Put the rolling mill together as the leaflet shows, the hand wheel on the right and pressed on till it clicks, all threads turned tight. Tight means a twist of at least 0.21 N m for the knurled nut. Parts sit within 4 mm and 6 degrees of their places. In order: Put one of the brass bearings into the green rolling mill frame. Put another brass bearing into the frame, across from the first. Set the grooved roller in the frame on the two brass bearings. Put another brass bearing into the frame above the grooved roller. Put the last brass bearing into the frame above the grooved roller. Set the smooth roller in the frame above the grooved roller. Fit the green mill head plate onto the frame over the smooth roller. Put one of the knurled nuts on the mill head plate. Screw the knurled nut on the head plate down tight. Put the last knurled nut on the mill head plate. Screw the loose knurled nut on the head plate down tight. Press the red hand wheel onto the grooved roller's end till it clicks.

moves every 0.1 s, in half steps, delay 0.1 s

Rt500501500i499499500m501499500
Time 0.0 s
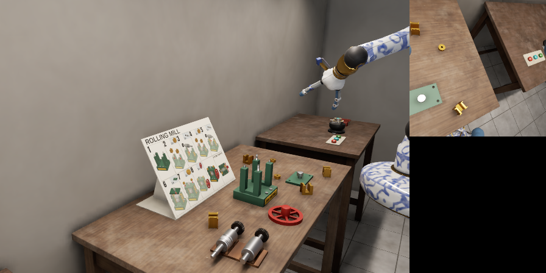C517 R619552598485560578597496522142t500418647i571541647m429541647e708496560

Rt500504500i494497501m506497501
Rt500508502i478487506m522487506
Rt500510502i477487505m523487505
Rt500510502i477487504m523487504
Rt500508501i477487501m523487501
Rt500508500i477487498m523487498
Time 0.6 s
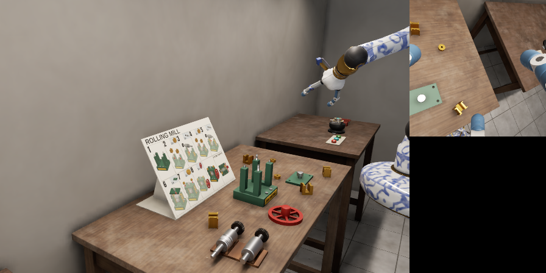C517 R619552598485560578597496522106t500429649i548528652m452528652e708496560

Rt500508499i479488497m521488497
Rt500509499i481489497m519489497
Rt500512498i484491497m516491497
Rt500510498i485491496m515491496
Ri490494497m510494497
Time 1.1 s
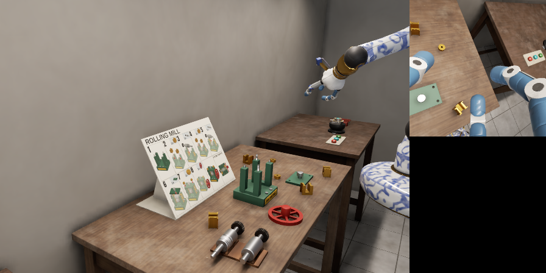C517 R619552598485560578597496522051t500443648i518511649m482511649e708496560

hold
hold
B500501501
B499504502
B498509504
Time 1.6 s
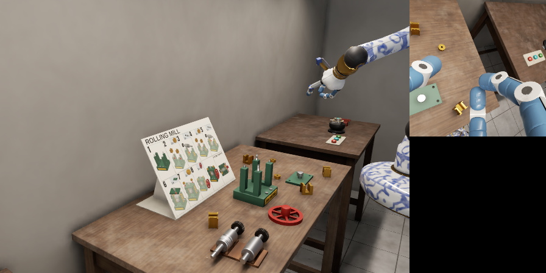C517 R619552598485560578597496522031t500450646i509505646m491505646e707496560

B496514507
B495518510
B494522512
B493527513
B492530515
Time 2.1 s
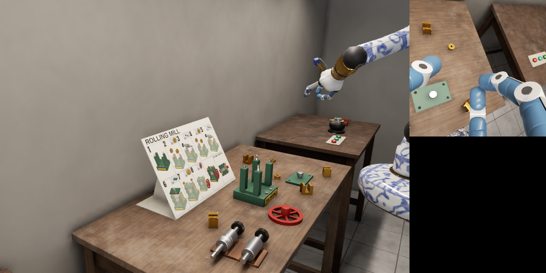C517 R613552589482560578597496525031t500450646i509505646m491505646e702496553

B491533517
B490536519
B489540520
B489542521
B489543522
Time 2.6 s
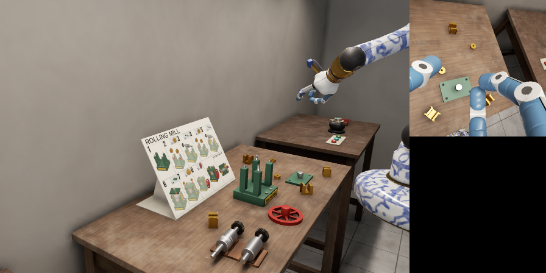C517 R600552567477560576595496531031t500450646i509505646m491505646e691496537

B488544522
B487545523
B487545523
B488545523
B488544523
